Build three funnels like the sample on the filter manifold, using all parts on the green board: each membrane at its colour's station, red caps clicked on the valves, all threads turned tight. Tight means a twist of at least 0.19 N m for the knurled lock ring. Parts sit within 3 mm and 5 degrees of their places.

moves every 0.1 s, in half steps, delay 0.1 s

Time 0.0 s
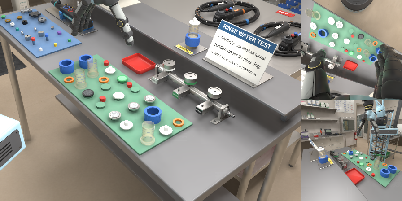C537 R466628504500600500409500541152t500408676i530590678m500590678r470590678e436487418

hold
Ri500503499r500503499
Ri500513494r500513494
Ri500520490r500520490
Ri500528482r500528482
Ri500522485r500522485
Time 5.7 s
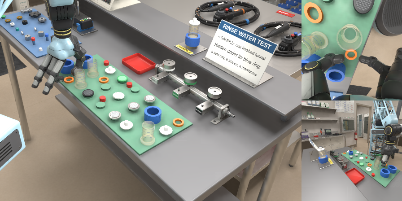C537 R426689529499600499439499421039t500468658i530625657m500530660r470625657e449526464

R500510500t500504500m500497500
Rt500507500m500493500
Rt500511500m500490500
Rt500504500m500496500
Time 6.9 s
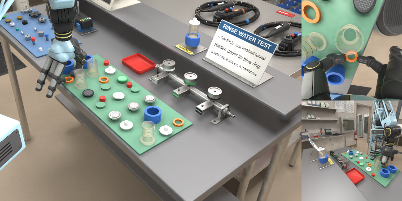C537 R426690529499600500439499421028t500472658i530612667m500524660r470612667e450528465

R504434500500504500500
R520412503500508500500
R540406503498514501500i500497502r500497502
R566416505498522501500
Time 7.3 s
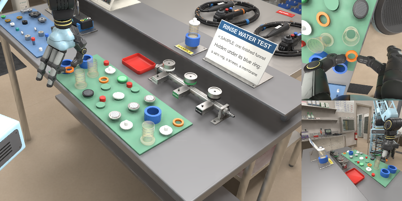C537 R428677529499600500436500423028t500473658i530608670m500524660r470608670e450520459

R591430508498528501500
R608448511500534500500
R618464509500540500500
R621476510500544500500
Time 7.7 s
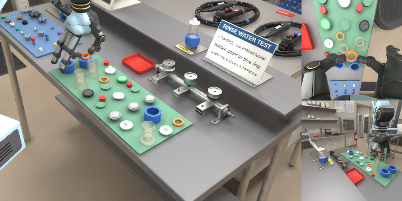C537 R447664531499600500422499438028t500473658i530606671m500524660r470606671e455514449

R621482510500544500500
R618490509500544500500
R618496509500546500500
R619500511499546498500
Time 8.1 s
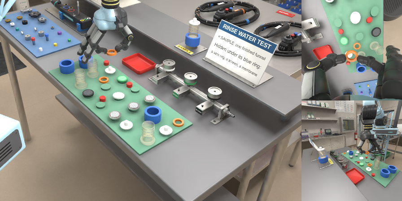C537 R471661532498600500406498465028t500473658i530606671m500524660r470606671e462516444

R621502510499546498500
R618508509499544498500
R620510508500542500500
R617514510500536500500
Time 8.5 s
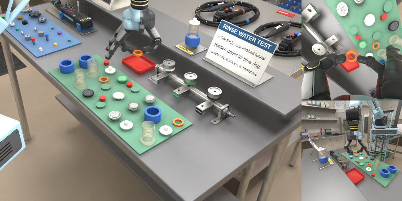C537 R495661534498600500400498496028t500473658i530606671m500524660r470606671e468522445

R615514511501530497500
R597518507501522497500
R575518505501518497500
R549518503
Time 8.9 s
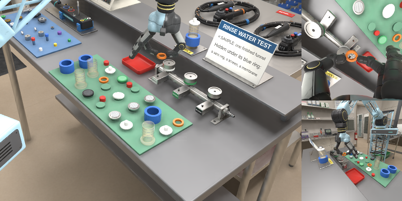C537 R516664535498600500401498515028t500473658i530606671m500524660r470606671e476532446

R527516504502506499500
R508516502
R500512500
R498508501
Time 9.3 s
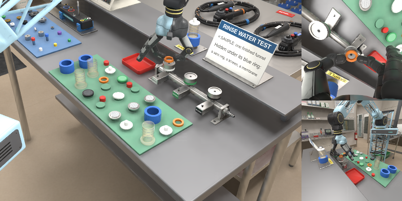C537 R521668535498600500402498520028t500473658i530606671m500524660r470606671e479537447

hold
R500500500
hold
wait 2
R501504502501500497500
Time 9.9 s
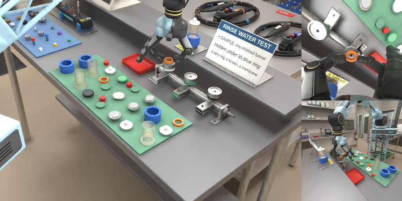C537 R521668535498600501402498519028t500473658i530606671m500524660r470606671e479537448

R503506505503500496500
R502508508
R504508507504500498500
R502510504
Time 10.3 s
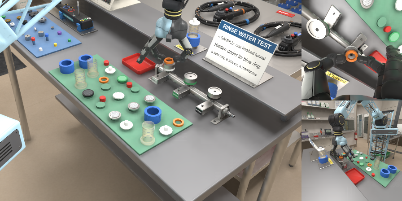C537 R521670536500600502402500519028t500473658i530606671m500524660r470606671e479537448

R500510500
R499508498
R500506500
hold
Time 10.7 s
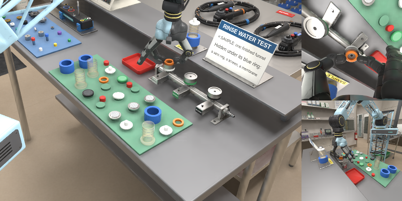C537 R522671537501600503402500519028t500473658i530606671m500524660r470606671e479538448

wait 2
Rt500502499m500497499
R500500500t500500501m500499500
Rt500499500m500501500
hold
Rt500498500m500502500
Rt500498500m500502500
Rt500497500m500503500
R498494501t500497500m500502500
R497486499500502500500
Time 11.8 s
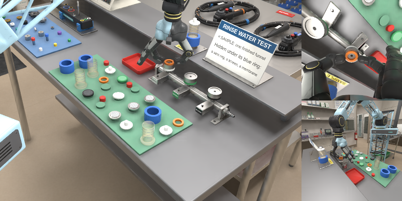C537 R522672537501600503402500519033t500470658i530606671m500527660r470606671e479538448

R488480499500506500500t500499500i500506496r500506496
R478482496498514501500i500512492r500512492
R460486497498524501500i500512491r500512491
R443494494498536501500t500501500i500511492r500511492
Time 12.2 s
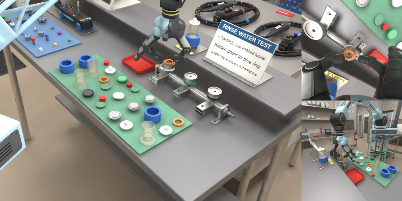C537 R519668537500600502403500526035t500469658i530613667m500528660r470613667e477535448

R424502493500546500500i500509493r500509493
R407508491500556500500i500507494r500507494
R394514488498564501500
R384516487498570501500i500502498r500502498
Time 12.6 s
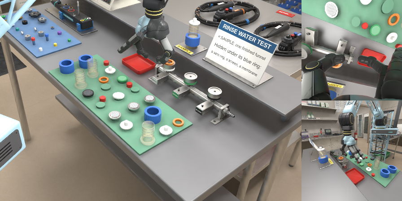C537 R503669535501600502418499557034t500470658i530622659m500528660r470622659e468528451

R382520488498570501500i500504497r500504497
R382522488499570503500
R390524489499568503500i500502498r500502498
R400526490500562500500
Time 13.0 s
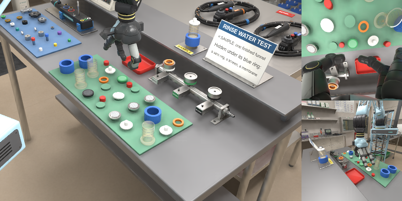C537 R479673533501600502455499589034t500470658i530624657m500528660r470624657e452521458

R414526492500552500500
R430526492498542501500
R452522494499530503500
R468522495501520502500
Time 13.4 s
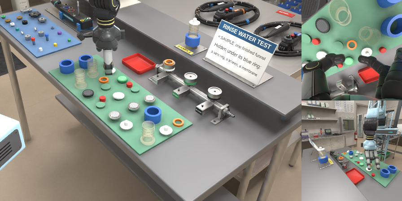C537 R463679532501600501488499599034t500470658i530625657m500528660r470625657e438518464

R483518498500510500500
R493516499500504500500
R498512501
hold
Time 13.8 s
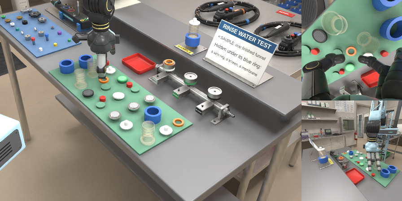C537 R460682532501600501495499600034t500470658i530624657m500528660r470625657e435520466

hold
hold
hold
R500512500
R500526500
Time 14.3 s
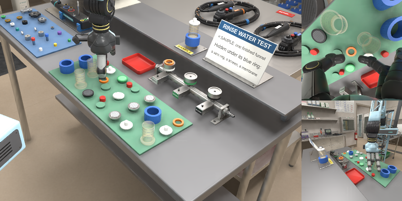C537 R460683532500600501495499600034t500470658i530624657m500528660r470625657e436520466

R500536500
R500534500501500502500
R500524500
R502514499t500502500m500498500
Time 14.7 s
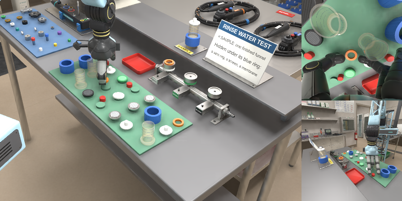C537 R460689532500600501495499600034t500470658i530624657m500528660r470625657e437524469

R500506500t500505500m500495500
R500506500t500508500m500492500
Rt500509500m500495500
R500504500t500502501m500499500
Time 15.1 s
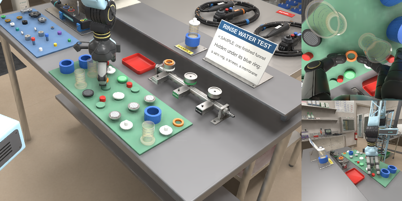C537 R460690532500600502495498600025t500475657i530624657m500523660r470625657e438525470

Rt500501501m500501500
Rt500501500m500500499
Rt500502501
R500498500t500502501
R500488500t500498501
R500474500t500499499i500497503m500495498r500497503
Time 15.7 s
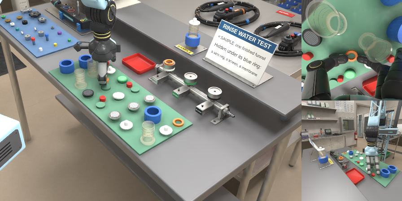C537 R460690532500600502495498600022t500479658i530624657m500524660r470625657e438525470

R502456499500498500500t500501499i500493506m500494498r500493506
R516448496500494500500i500493506r500493506
R535448493500488500500t500502501i500502498m500499501r500502498
R563454487498478501500t500502501m500498502
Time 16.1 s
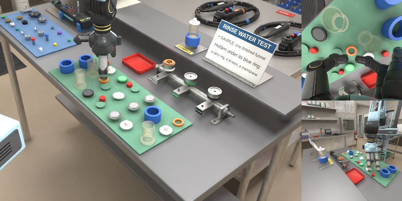C537 R462682531500600502492498600016t500479657i530619662m500519658r470619662e438521466

R585458482498470501500t500499500i500504496m500499500r500504496
R604464478500460500500t500500501i500503498m500500501r500503498
R614468476500450500500t500500499m500499500
R617470476500440500500t500502499i500498502m500497499r500498502
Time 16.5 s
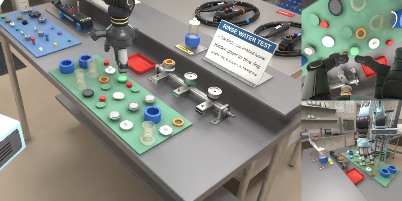C537 R479674527500600501469499595016t500479658i530624658m500518660r470624658e447517458

R618472475500436500500t500501500i500501500m500499500r500501500
R618474475500434500500t500502500i500497502m500497499r500497502
R617476474500432500500t500501501i500501499m500501501r500501499
R616480475500434500500i500501499r500501499
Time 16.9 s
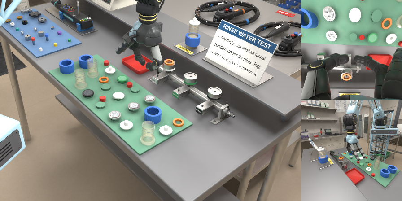C537 R502668522499600501431499572012t500481657i530622659m500516659r470622659e464519447

R617482476500438500500i500503497m500501501r500503497
R614486476500444500500i500505496r500505496
R610492477502452499500i500504496
R596498480502464499500
